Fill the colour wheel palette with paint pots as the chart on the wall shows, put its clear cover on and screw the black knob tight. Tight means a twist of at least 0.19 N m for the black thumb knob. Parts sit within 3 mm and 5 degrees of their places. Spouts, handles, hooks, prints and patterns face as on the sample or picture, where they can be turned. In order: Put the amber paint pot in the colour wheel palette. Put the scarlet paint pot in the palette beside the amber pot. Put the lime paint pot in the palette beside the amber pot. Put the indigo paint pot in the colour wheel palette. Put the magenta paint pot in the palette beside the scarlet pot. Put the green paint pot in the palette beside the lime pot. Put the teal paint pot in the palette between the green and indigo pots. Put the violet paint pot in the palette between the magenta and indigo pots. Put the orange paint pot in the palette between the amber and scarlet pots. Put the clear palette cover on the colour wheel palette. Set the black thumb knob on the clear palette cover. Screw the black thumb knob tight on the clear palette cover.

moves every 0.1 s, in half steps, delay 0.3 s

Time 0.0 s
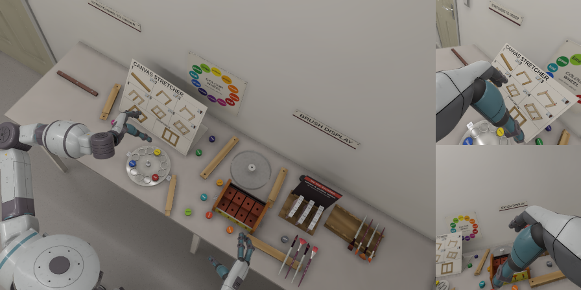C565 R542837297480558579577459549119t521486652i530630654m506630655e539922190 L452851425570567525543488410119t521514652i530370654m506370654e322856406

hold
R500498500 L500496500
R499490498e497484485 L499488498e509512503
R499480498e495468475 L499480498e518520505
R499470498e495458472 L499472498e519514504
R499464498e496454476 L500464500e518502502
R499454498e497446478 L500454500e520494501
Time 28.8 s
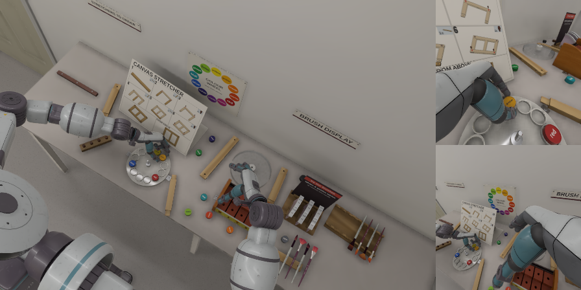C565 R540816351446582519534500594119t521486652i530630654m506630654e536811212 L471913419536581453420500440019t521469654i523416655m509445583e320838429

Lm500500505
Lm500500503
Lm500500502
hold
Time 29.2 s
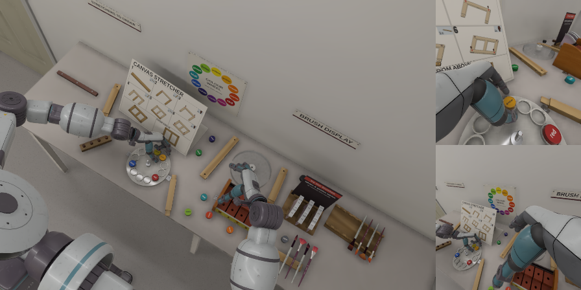C565 R540816351446582519534500594119t521486652i530630654m506630654e536811212 L471913419536581453420500440029t521476654i522408655m509445589e320838429

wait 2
L501488498
L502472497
L516462479500496500500
L536462454500490500500
L556472427500482500500e535562480
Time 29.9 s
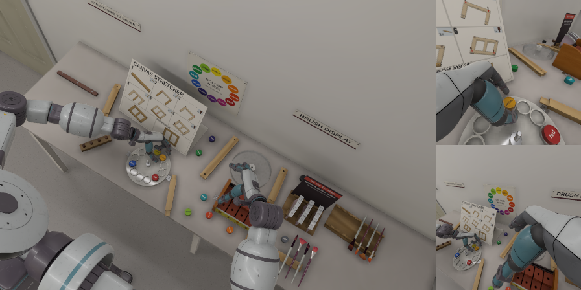C565 R540816351446582519534500594119t521486652i530630654m506630654e536811212 L471913418536581453420500440031t521477654i522407655m509446593e320838429

L568482413502472501500e551586467
L571492408502466501500e566602455
L572496406502462501500e579604447
L572500406502462501500e593598440
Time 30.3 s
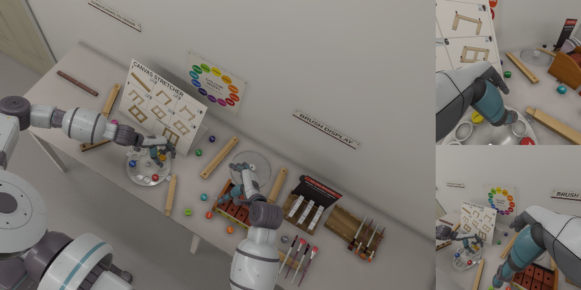C565 R540816351446582519534500594119t521486652i530630654m506630654e536811212 L479905408540581456426500433031t521477654i522407655m509446593e323843427

L572498406503462499500e605590436
L572498403503462499500e614580430
L573502402502460501500e623572421
L574498403502460501500e630560414
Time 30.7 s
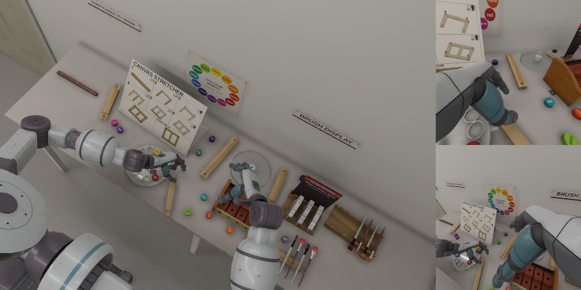C565 R540816352446582519534500594119t521486652i530630654m506630654e536811212 L494904390549581468446499416031t521477654i522407655m509446593e339863417

L574502403502462501500e633550406
L573504402503462502500e633540399
L573504405503462502500e635522398
L569512407501466503500e632488425
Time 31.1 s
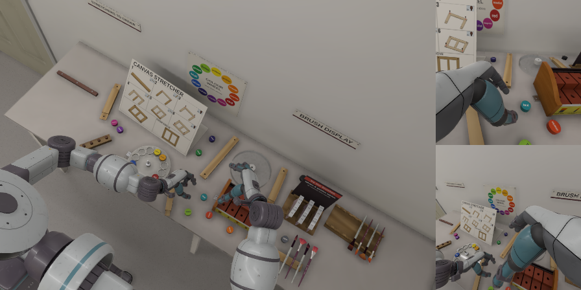C565 R540816351446582519534500594119t521486652i530630654m506630654e536811212 L509904371556581483471499404031t521477654i522407655m509446593e363878402

L564526415501472503500e621464448
L546534442502482501500e584472460
L522540471502490501500e536496468
L504532493e506506484
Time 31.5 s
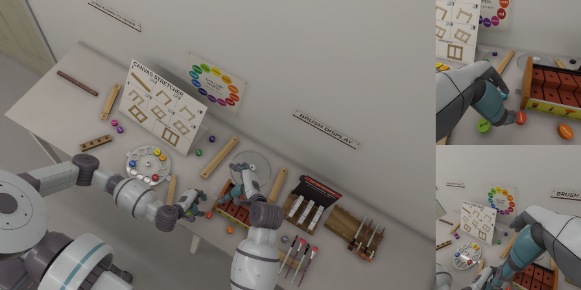C565 R540816351446582519534500594119t521486652i530630654m506630654e536811212 L524906353557582497496500400031t521477654i522407655m509446593e390882383

hold
hold
hold
hold
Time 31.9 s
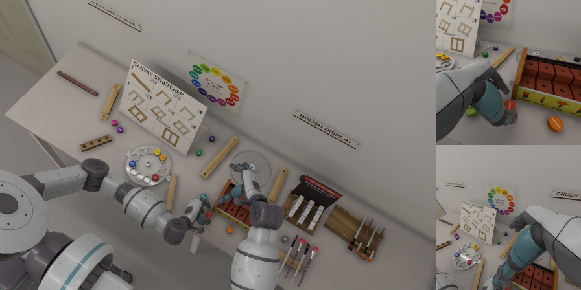C565 R540816351446582519534500594119t521486652i530630654m506630654e536811212 L529912348557582502503501400031t521477654i522407655m509446593e401879377

hold
L502510501t500496500i500504500
L505518503t500493500i500507500
L503524502
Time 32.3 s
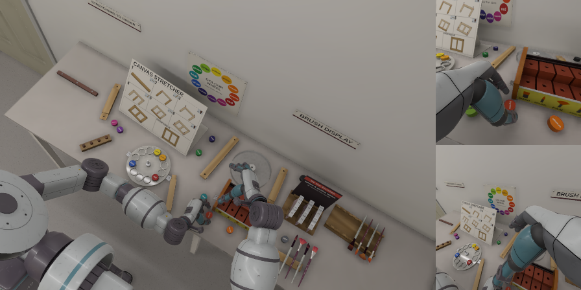C565 R540816351446582519534500594119t521486652i530630654m506630654e536811212 L529912348557582502503501400031t521477654i522407655m509446593e401879377

L503522502t500494500i501507500
Lt500495500i501507500
L501504498t500495500i501507500
Lt500494500i501507500
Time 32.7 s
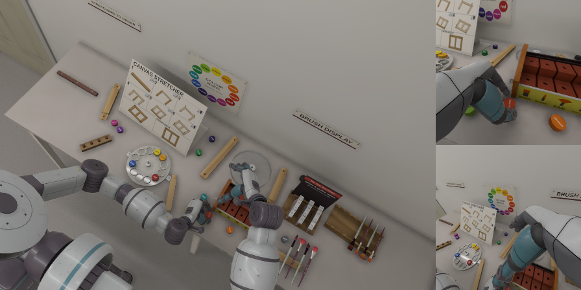C565 R540816351446582519534500594119t521486652i530630654m506630654e536811212 L529915348557582502503501400022t521472654i522413655m509446593e401880376

L500502500t500497499i500503499
Lt500495498i500506498m500500497
Lm500501496
L500498500t500492499i501508499
L500482500i501507499m500500496
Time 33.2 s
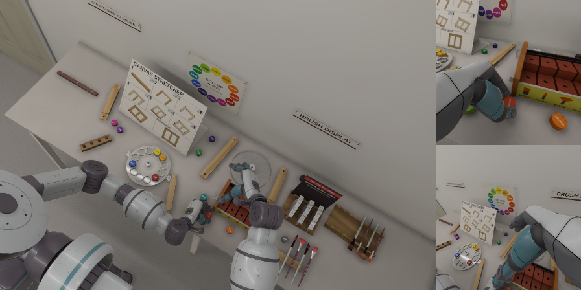C565 R540816351446582519534500594119t521486652i530630654m506630654e536811212 L530917348557582502503501400015t521468654i523419655m509446593e400881375

L499464502m500500496e504488515
L492452509500506500500e496482531
L481454518499514502500t501493498m500500497e479482546
L470462531499524502500e454482565
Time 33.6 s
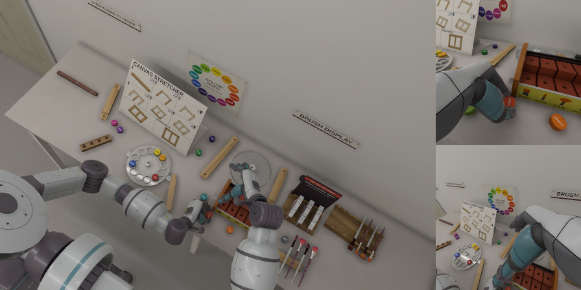C565 R540816351446582519534500594119t521486652i530630654m506630654e536811212 L530916348557582502503501400014t521467654i523419655m509446588e400880375

L463474538500532500500e435478579
L458482542498538499500e423476586
L458486542498540499500e417470584
L458492542498540499500e415466580
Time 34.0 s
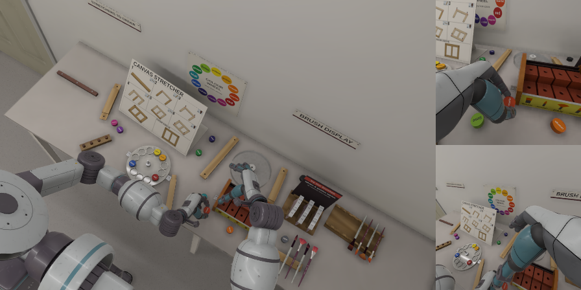C565 R540816351446582520534500594119t521486652i530630654m506630654e536811212 L525907352556583495490500400014t521467653i523419655m509446584e396877384

L457496543500540500500e416460576
L457500543500542500500e416458572
L457500543497542501500e417454567
L458500544497540501500e423446562
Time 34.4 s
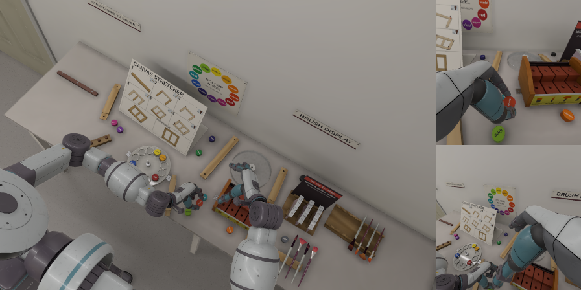C565 R540816352446582520534500594119t521486652i530630654m506630654e536811212 L517904359554582482467501406014t521467653i523419655m509446584e380871401

L458500544498540499500e430438559
L458500542498542499500
L458500542497542501500
L458500544499540502500
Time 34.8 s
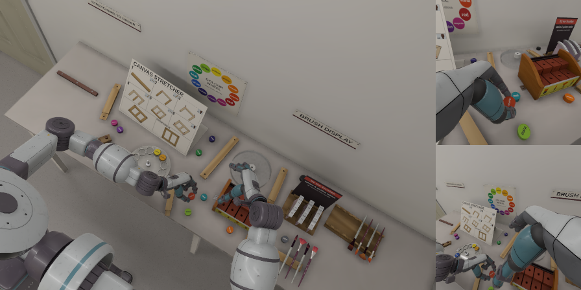C565 R540816352446582520534500594119t521486652i530630654m506630654e536812212 L507904368545583466439501421014t521467653i523419655m509446584e364861415

L458500544499540502500
L459500543497542501500e481386547
L462500542497540501500e499368545
L468498537498532499500t502493499m500499499e514376533
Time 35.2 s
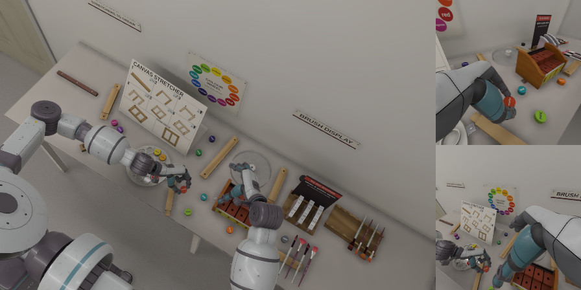C565 R540816351446582520534500594119t521486652i530630654m506630654e536811212 L499904375534583456421500439014t521467653i523419655m509446584e353847426

L477500528500524500500
L480500523499520502500
L481500521499518502500e522432507
L483500525502518501500e492490502
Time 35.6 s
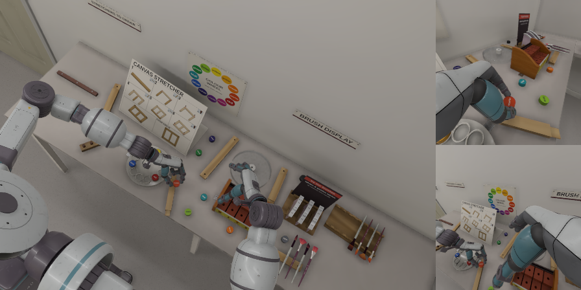C565 R540816352446582519534500594119t521486652i530630654m506630654e536811212 L490903383521582447407501464015t521467653i523419655m509445583e351824434

L480504523500522500500e466552497
L476502525499524502500e452582492
L472500527499528502500e456584487
L466502533500534500500e467572485
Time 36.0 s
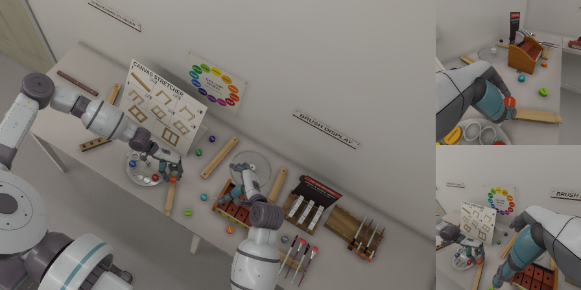C565 R540816351446582519534500594119t521486652i530630654m506630654e536811212 L486903387513583445403500477015t522467654i523419655m509445583e353811436

L464504536498536499500e478554486
L461512537498530499500e485540490
L467518531500522500500
L477530521500512500500
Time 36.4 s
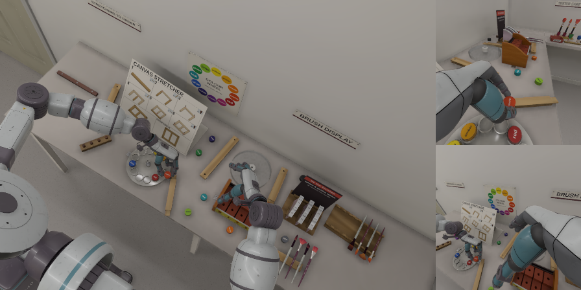C565 R540816352446582520534500594119t521486652i530630654m506630654e536811212 L479904393501583444400500499015t522467654i523419655m509445583e345827434

L489526509
L495516504499502502500
hold
hold
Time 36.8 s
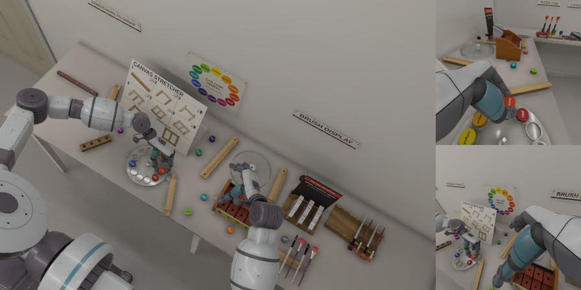C565 R540816352446582520534500594119t521486652i530630654m506630654e536812212 L473908399494582444401501512015t522467654i523419655m509445583e342834432

hold
L500508500500498500500
L501514498
L499518497500498500500
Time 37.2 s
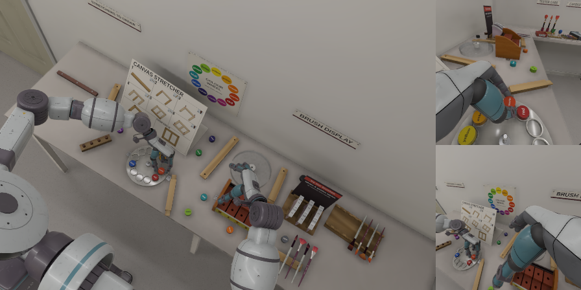C565 R540816351446582519534500594119t521486652i530630654m506630654e536811212 L472909399493582443401500513015t522467654i523419655m509445583e342835431

L500514500
L499512502
L500508500
L500504500
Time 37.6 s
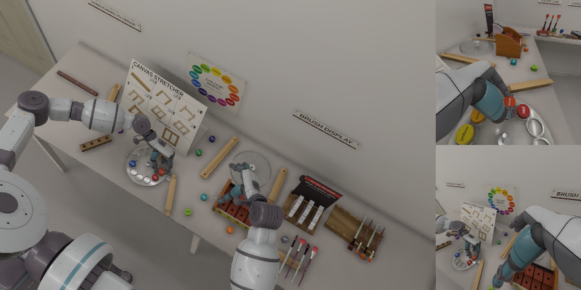C565 R540816352446582519534500594119t521486652i530630654m506630654e536812212 L472912399494582443401500511015t522467654i523419655m509445583e343837431

L500502500
hold
hold
hold
Ri499500500m500492500
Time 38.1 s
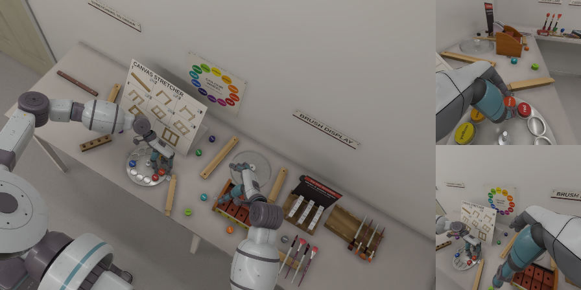C565 R540816351446582519534500594119t521486652i530630654m506630654e536811212 L472913399494582443401500511015t522467654i523419655m509445583e343838430

Ri496500500m500460493
Ri493500499m501433467
Ri493500499m502437445
Rm503465452
Rm502489474
Rm501497491
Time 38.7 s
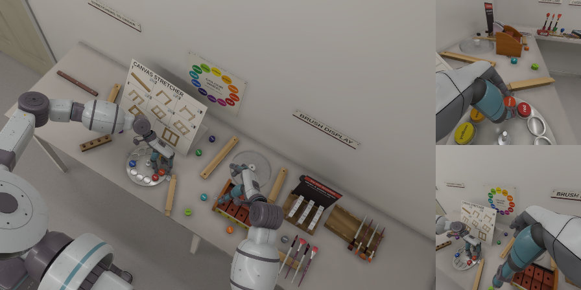C565 R540816351446582519534500594110t521486652i527629654m506605652e536811212 L472913399494582443401500511015t522467654i523419655m509445583e343838430

Rm500499493
Rm500500495
hold
hold
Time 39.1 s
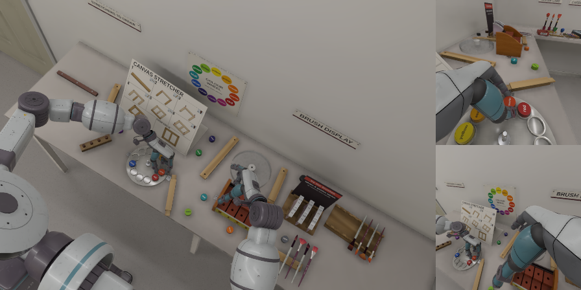C565 R540816351446582519534500594085t522486652i522629653m509554598e536812212 L472913399494582443401500511015t522467654i523419655m509445583e343838430

Lt501495499i501505499
Lt500499500i500502500
Lt500501500i500499500
hold
Lt500501500i500499500
Lt500501500i500499500
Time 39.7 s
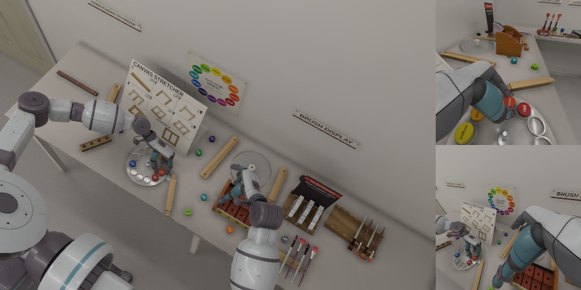C565 R540816351446582519534500594085t522486652i522629653m509554593e536812212 L472913399494582443401500511015t522467654i523419656m509445583e343838430

Lt500504500i499497500
Lt500506500i499492499m500500503
Lt500508500i499491499m500501506
Li499492499m500501506
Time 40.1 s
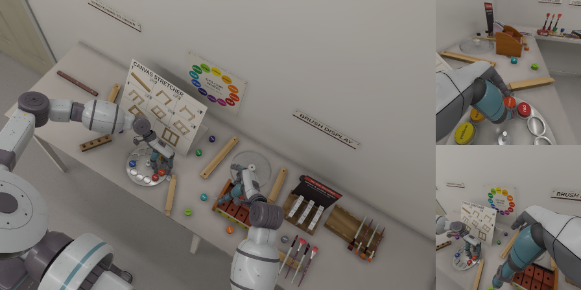C565 R540816351446582519534500594085t522486652i522629653m509554593e536811212 L472913399494582443401500511018t521469654i523417656m509445583e343838430

Lt500503500m500500506
Li500499500m500500504
hold
Lm500500502
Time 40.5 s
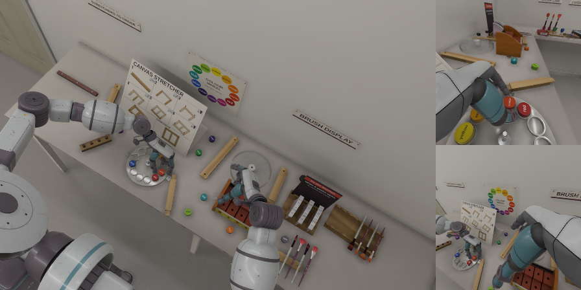C565 R540816351446582519534500594085t522486652i522629653m509554593e536811212 L472913399494582443401500511029t521476654i522408655m509446588e343838430

L500494500
L500480500e498482506
L500464500500498500500
L500442500500494500500
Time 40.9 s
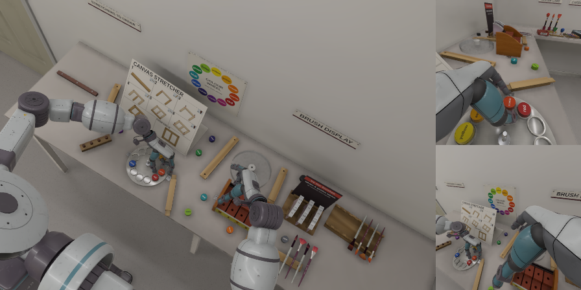C565 R540816351446582519534500594085t522486652i522629653m509554593e536811212 L472913399494582443401500511031t521477654i522407655m509446592e343838430

L493430503500488500500
L473432523500480500500e444444516
L451450542500470500500
L435470555500466500500
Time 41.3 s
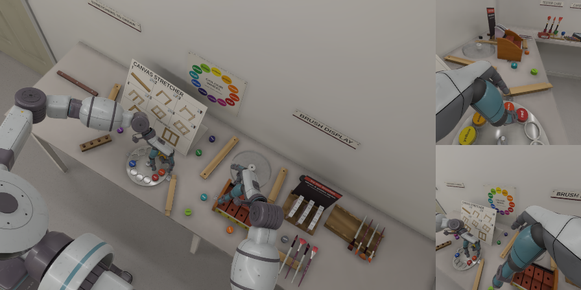C565 R540816352446582519534500594085t522486652i522629653m509554593e536811212 L472906399495582443400500509031t521477654i522407655m509446593e341833432

L428484558500464500500e398462497
L426490561498462499500e401460494
L427492559498462499500
L425496558499464502500
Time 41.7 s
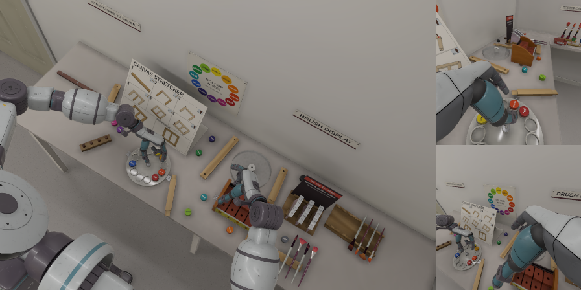C565 R540816351446582520534500594085t522486652i522629653m509554593e536811212 L462895408507582444401500487031t521477654i522407655m509446593e326823434

L427494559500464500500
L427494559500464500500e422456479
L426496557500464500500
L427494559502464501500
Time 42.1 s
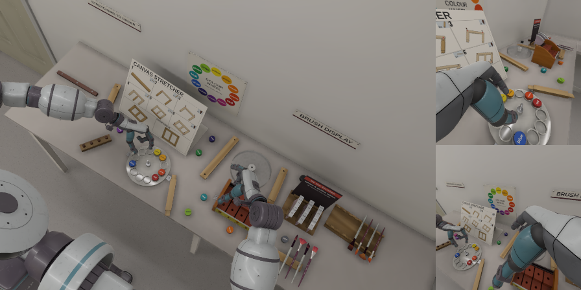C565 R540816351446582520534500594085t522486652i522629653m509554593e536812212 L448893420523582448408500461031t521477654i522407655m509446593e306815432

L428498558501464503500
L428494558499462502500
L428494558500462500500
L428496558500462500500
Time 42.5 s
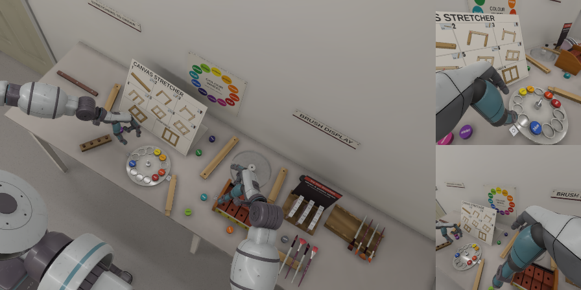C565 R540816351446582520534500594085t522486652i522629653m509554593e536811212 L433893433536582456422501438031t521477654i522407655m509446593e289807427

L430496559500464500500
L428496558500464500500e443508459
L429496556500462500500e446504462
L431494557502462501500e452504463
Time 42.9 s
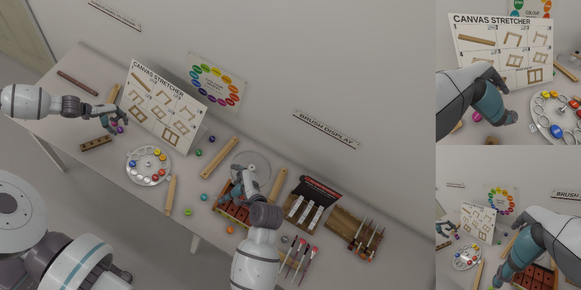C565 R540816351446582520534500594085t522486652i522629653m509554593e536811212 L418891446547582466441500419031t521477654i522407655m509446593e274808419

L431496557502462501500e458502465
L433494557500464500500
L438498550500468500500
L453500538500476500500
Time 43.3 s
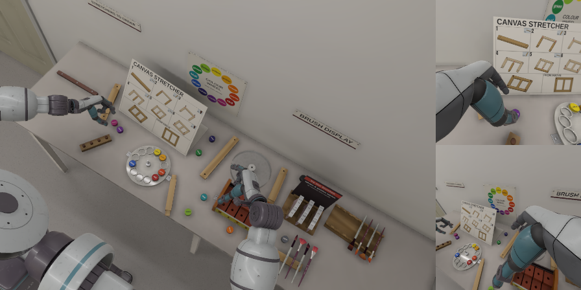C565 R540816351446582520534500594085t522486652i522629653m509554593e536812212 L403890458554582480465500406031t521477654i522407655m509446593e263810410

L468496527500486500500
L484498513
L495500504502498501500
hold
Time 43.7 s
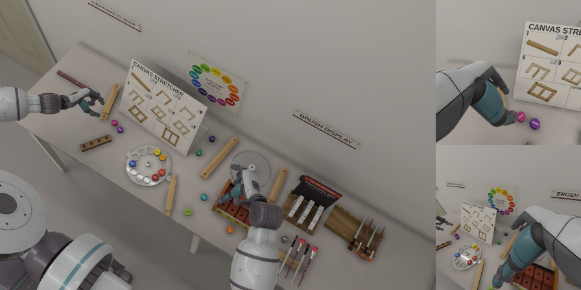C565 R540816351446582520534500594085t522486652i522629653m509554593e536811211 L392889468557582491485500401031t521477654i522407655m509446593e256809405

hold
hold
B500502495
B499509482
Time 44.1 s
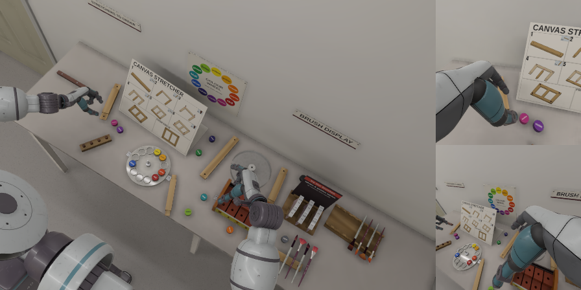C565 R540816351446582519534500594085t522486652i522629653m509554593e536811211 L390889469557582493486501401031t521477654i522407655m509446593e255809404

B498517465
B497525450
B496530440
B496532436
B497531437
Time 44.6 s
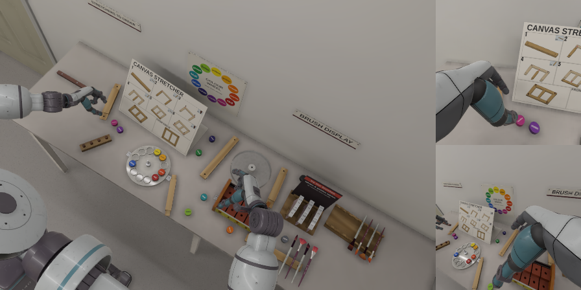C565 R541817347446582521537500593085t522486652i522629653m509554593e529811205 L395889470557582491483501401031t521477654i522407655m509446593e258809411

B497527444
B498521456
B498513473
hold
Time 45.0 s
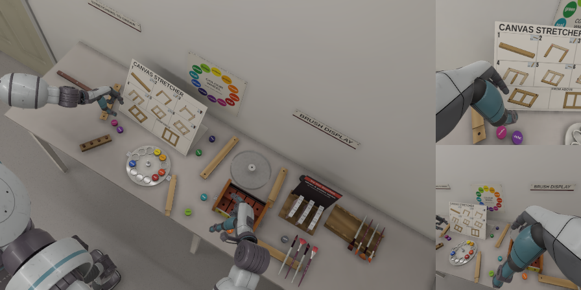C565 R536816321452582531555500584085t522486652i522629653m509554593e500811186 L417889470554582480464501407031t521477654i522407655m509446593e271809437

hold
hold
hold
hold
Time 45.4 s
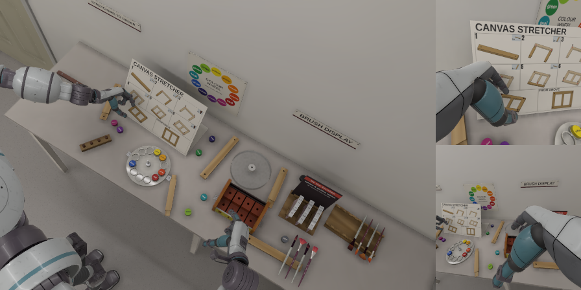C565 R533816310455582536562500578085t522486652i522629653m509554593e485811178 L427889468552582475456500410031t521477654i522407655m509446593e279809448

hold
hold
hold
hold
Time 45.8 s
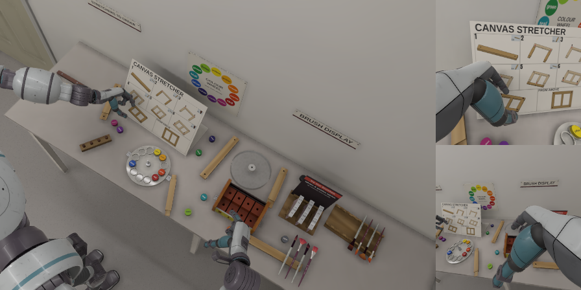C565 R534816310455582535562500579085t522486652i522629653m509554593e486811178 L428889468552582475456501410031t521477654i522407655m509446593e279809448

hold
hold
E506499
E527496
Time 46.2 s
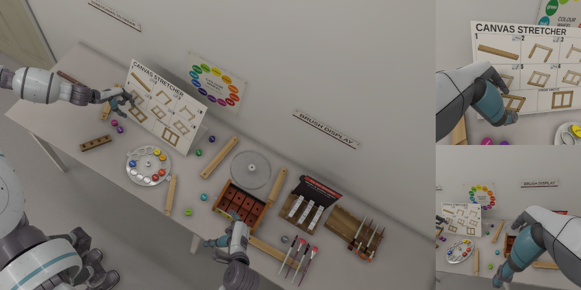C565 R533816310455582535562500579085t522486652i522629653m509554593e485811178 L427889468552582475456501410031t521477654i522407655m509446593e279809448

E559492
E590489
E609487
E609487
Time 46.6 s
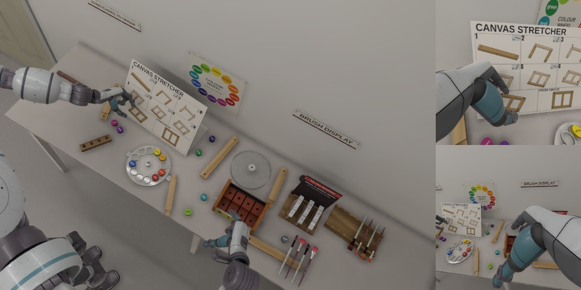C565 R533816310455582535562500579085t522486652i522629653m509554593e485811178 L427889468552582475456501410031t521477654i522407655m509446593e279809448

E588489
hold
hold
hold
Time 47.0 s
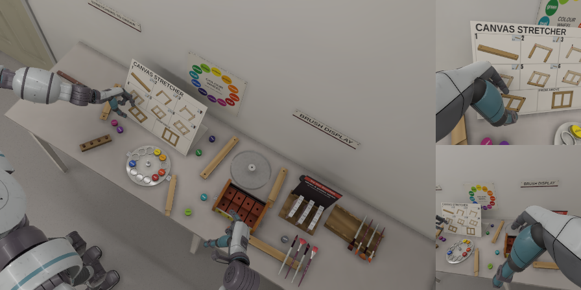C565 R533816310455582535562500579085t522486652i522629653m509554593e485811178 L427889468552582475456501410031t521477654i522407655m509446593e279809448

hold
hold
hold
hold
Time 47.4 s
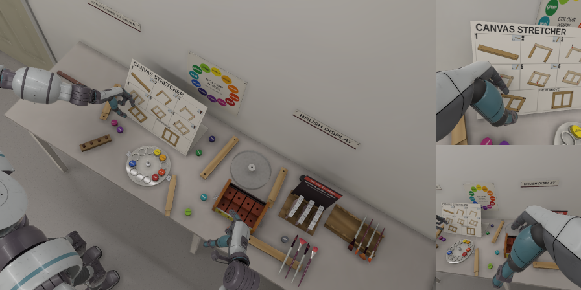C565 R533816310455582535562500579085t522486652i522629653m509554593e485811178 L427889468552582475456501410031t521477654i522407655m509446593e279809448

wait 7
R494516508500506500500t500502500i500491502
R487534516500512500500t500505501i500488502
R479552522500522500500t500508501i500486501
R477556526500530500500t500509501i500488500
R473562527500536500500t500510500i500489500
R472562528499540498500t500511500i500490500
